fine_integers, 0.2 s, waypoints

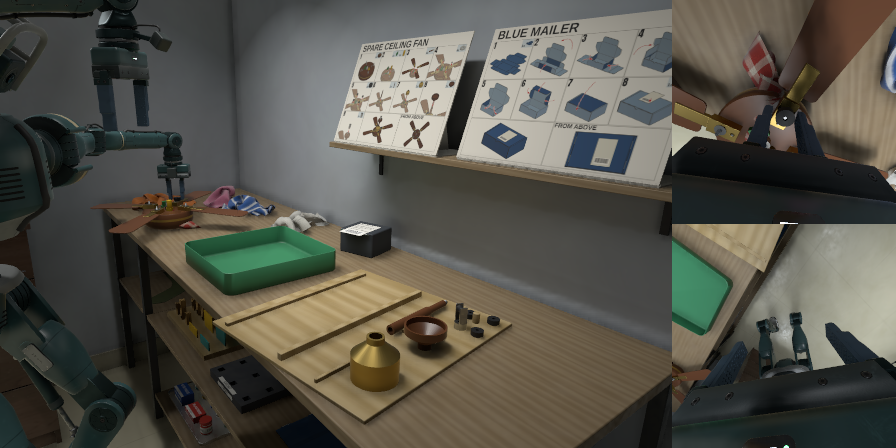R 404 -99 424, 0 0 -100, 0 -100 0, 110. L 121 784 94, 1 0 -100, 99 16 1, 32. Base. Camera 829 -946 477, -6 96 -26, 100 6 1
40434,-9922,42354,-31411,15,-11,11000,12072,78401,9423,20307,23878,109,3196,0,0,0

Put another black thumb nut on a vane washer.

40471,-9953,42329,-31410,16,-7,11000,12305,78314,11929,20294,23904,112,3197,36,-25,-8
